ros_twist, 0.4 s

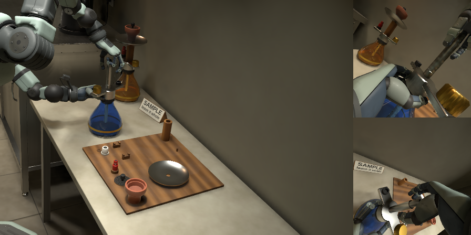R 468 -240 270, 0 0 -100, 23 -97 0, 44, tips 13 11 104, 20 67 106, 5 68 105, -8 34 55. L 468 -234 155, -1 -100 0, -100 1 -1, 50, tips 14 -6 104, 19 -69 105, 4 -69 105, -10 -67 102. Base. Camera -751 -937 834, 84 28 -46, 39 -91 15

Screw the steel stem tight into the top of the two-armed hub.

right_twist: {linear: {x: 0.002, y: 0.007, z: -0.003}, angular: {x: -0.01, y: -0.01, z: 1.92}}
right_gripper: {position: 0.044}
right_thumb: {thumb_x: 0.000, thumb_y: 0.000, thumb_z: 0.000}
right_index: {index_x: 0.000, index_y: 0.000, index_z: 0.000}
right_middle: {middle_x: 0.000, middle_y: 0.000, middle_z: 0.000}
right_ring: {ring_x: 0.000, ring_y: 0.000, ring_z: 0.000}
left_twist: {linear: {x: 0.000, y: 0.000, z: 0.000}, angular: {x: 0.00, y: 0.00, z: 0.00}}
left_gripper: {position: 0.035}
left_thumb: {thumb_x: 0.000, thumb_y: 0.000, thumb_z: 0.000}
left_index: {index_x: 0.000, index_y: 0.000, index_z: 0.000}
left_middle: {middle_x: 0.000, middle_y: 0.000, middle_z: 0.000}
left_ring: {ring_x: 0.000, ring_y: 0.000, ring_z: 0.000}
cmd_vel: {linear: {x: 0.000, y: 0.000}, angular: {z: 0.000}}
